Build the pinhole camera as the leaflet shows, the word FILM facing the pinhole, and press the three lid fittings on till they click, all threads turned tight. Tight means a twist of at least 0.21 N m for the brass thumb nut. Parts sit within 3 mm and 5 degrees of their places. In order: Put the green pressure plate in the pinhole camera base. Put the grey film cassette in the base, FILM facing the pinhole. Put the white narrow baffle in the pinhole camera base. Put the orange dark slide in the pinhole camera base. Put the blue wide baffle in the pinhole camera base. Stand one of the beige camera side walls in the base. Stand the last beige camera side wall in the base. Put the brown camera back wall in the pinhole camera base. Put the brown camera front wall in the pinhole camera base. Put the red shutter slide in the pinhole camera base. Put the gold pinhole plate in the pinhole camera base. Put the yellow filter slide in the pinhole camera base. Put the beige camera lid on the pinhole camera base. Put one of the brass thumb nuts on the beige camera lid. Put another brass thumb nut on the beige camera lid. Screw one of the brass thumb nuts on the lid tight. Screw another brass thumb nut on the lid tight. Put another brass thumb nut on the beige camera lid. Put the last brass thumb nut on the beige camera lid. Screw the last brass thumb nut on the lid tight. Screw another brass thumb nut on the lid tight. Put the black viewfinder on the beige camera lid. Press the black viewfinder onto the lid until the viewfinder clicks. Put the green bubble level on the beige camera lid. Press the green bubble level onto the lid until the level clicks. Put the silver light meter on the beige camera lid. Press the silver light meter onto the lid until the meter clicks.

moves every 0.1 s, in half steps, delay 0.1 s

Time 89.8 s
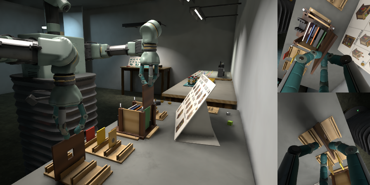C513 R446561379500600500494500600029t500478646i519511647m481511646e381494353 L514536455500600500584500555001t500507645i511494646m495498645e507493523

hold
hold
R497508503
R496520504
R496530504
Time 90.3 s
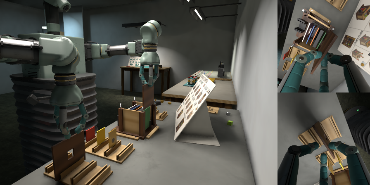C513 R446561379500600500494500600029t500478646i519511647m481511646e381494353 L514536455500600500584500555001t500507645i511494646m495498645e507493524

R497532503
R499522501
hold
hold
R498496504t500504500i497498500m503498500
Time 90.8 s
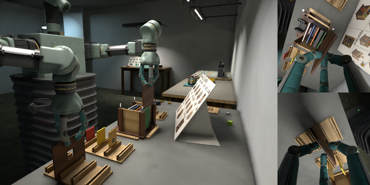C513 R446567379500600500494500600029t500478646i519511647m481511646e381497353 L514536455500600500584500555001t500507645i511494646m495498645e507493524

Rt500505500i496497500m504498500
Ri496497500
Rt500505500i496497500m504498500
Rt500505500i495498500m504498500
Ri495498500m504498500
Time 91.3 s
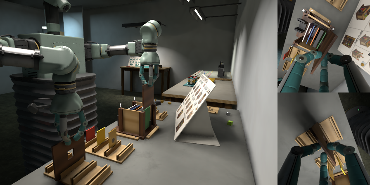C513 R446567379500600500494500600019t500483646i515509647m484509646e381497353 L514536455500600500584500555001t500507645i511494646m495498645e507493524

Rt500505500i495498500m504498500
Rt500505500i495497500m504498500
Rt500499500i500499499m504498500
Rt500498500m504497500
Rm505497500
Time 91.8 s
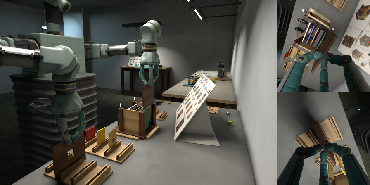C513 R446567379500600500494500600009t500488647i511507648m489506647e381497353 L514536455500600500584500555001t500507645i511494646m495498645e507493524

Rm505497500
Rt500505498i493497497m506497497
Rt500513493i483491490m515492489
Rt500520489i475486483m523488481
Rt500519489i474486481m523489481
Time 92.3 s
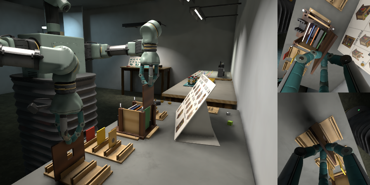C513 R446567379500600500494500600004t500490645i512506646m494502646e381497353 L514536455500600500584500555001t500507645i511494646m495498645e507493524

hold
hold
L501500499501500501500
L503502497503500503500
L502504496
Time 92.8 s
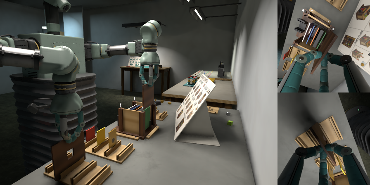C513 R446567379500600500494500600001t500492645i511506646m495501645e381497353 L514536455500600500584500555001t500507645i511494646m495498645e507493523

L500508500
L499510501
L498510504
L498508504
hold
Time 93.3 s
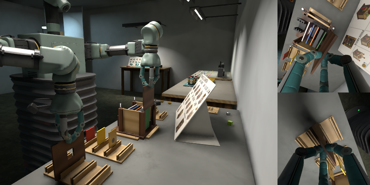C513 R446567379500600500494500600001t500492645i511506646m495501645e381497353 L514538454499600501584500555001t500507645i511494646m495498645e507494522

hold
L500498503i475514482
L500490503
L498488504
hold
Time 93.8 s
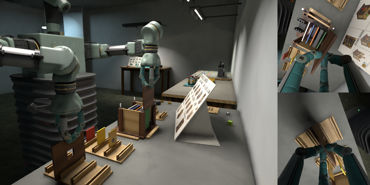C513 R446567379500600500494500600001t500492645i511506646m495501645e381497353 L514537454499600501584500555001t500507645i511494646m495499645e506494522

hold
hold
hold
hold
L500498503500502503500
hold
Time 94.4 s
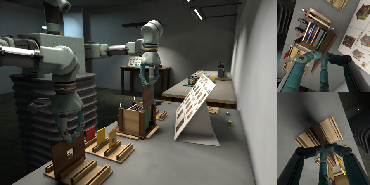C513 R446567379500600500494500600001t500492645i511506646m495501645e381497353 L514536454499600501584500555001t500507645i511494646m495499645e506493522

L499502501
L499506501
L497510503
L498510504
L498508504
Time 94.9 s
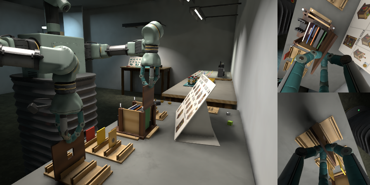C513 R446567379500600500494500600001t500492645i511506646m495501645e381497353 L514538454497600501584501554001t500507645i511494646m495499645e506494522

hold
hold
hold
hold
L499494501
L497488503
